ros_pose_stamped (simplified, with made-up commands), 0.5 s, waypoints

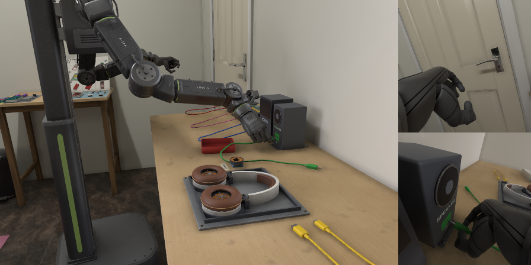R 546 -520 22, 49 -8 -87, -16 -99 0, 1, tips 16 28 90, 16 46 92, 6 38 53, -9 36 47, -19 35 43. L 478 266 207, 62 -24 -74, -76 -42 -50, 12, tips 14 -22 91, 14 -56 92, 6 -36 62, -8 -34 55, -18 -32 50. Base. Camera 15 -1315 343, 33 90 -29, 94 -35 -4
right_pose: {position: {x: 0.5459, y: -0.5203, z: 0.0221}, orientation: {x: 0.964, y: -0.075, z: 0.256, w: 0.019}}
right_gripper: {position: 0.0008}
right_thumb: {thumb_x: 0.0160, thumb_y: 0.0285, thumb_z: 0.0902}
right_index: {index_x: 0.0157, index_y: 0.0461, index_z: 0.0916}
right_middle: {middle_x: 0.0057, middle_y: 0.0377, middle_z: 0.0529}
right_ring: {ring_x: -0.0087, ring_y: 0.0361, ring_z: 0.0469}
right_little: {little_x: -0.0187, little_y: 0.0346, little_z: 0.0427}
left_pose: {position: {x: 0.4779, y: 0.2655, z: 0.2069}, orientation: {x: -0.767, y: 0.533, z: -0.347, w: 0.086}}
left_gripper: {position: 0.0118}
left_thumb: {thumb_x: 0.0141, thumb_y: -0.0221, thumb_z: 0.0908}
left_index: {index_x: 0.0144, index_y: -0.0565, index_z: 0.0917}
left_middle: {middle_x: 0.0057, middle_y: -0.0365, middle_z: 0.0620}
left_ring: {ring_x: -0.0080, ring_y: -0.0337, ring_z: 0.0553}
left_little: {little_x: -0.0180, little_y: -0.0324, little_z: 0.0503}
base: {forward: 0.0000, left: 0.0000, turn_left: 0.000}

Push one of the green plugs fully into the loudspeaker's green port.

right_pose: {position: {x: 0.5505, y: -0.5189, z: 0.0230}, orientation: {x: 0.964, y: -0.075, z: 0.256, w: 0.019}}
right_gripper: {position: 0.0006}
right_thumb: {thumb_x: 0.0170, thumb_y: 0.0426, thumb_z: 0.0827}
right_index: {index_x: 0.0185, index_y: 0.0325, index_z: 0.0828}
right_middle: {middle_x: 0.0056, middle_y: 0.0377, middle_z: 0.0535}
right_ring: {ring_x: -0.0091, ring_y: 0.0364, ring_z: 0.0472}
right_little: {little_x: -0.0184, little_y: 0.0346, little_z: 0.0427}
left_pose: {position: {x: 0.4779, y: 0.2654, z: 0.2068}, orientation: {x: -0.767, y: 0.533, z: -0.347, w: 0.086}}
left_gripper: {position: 0.0117}
left_thumb: {thumb_x: 0.0141, thumb_y: -0.0226, thumb_z: 0.0906}
left_index: {index_x: 0.0146, index_y: -0.0567, index_z: 0.0915}
left_middle: {middle_x: 0.0057, middle_y: -0.0365, middle_z: 0.0615}
left_little: {little_x: -0.0178, little_y: -0.0325, little_z: 0.0499}
base: {forward: 0.0000, left: -0.0001, turn_left: 0.000}
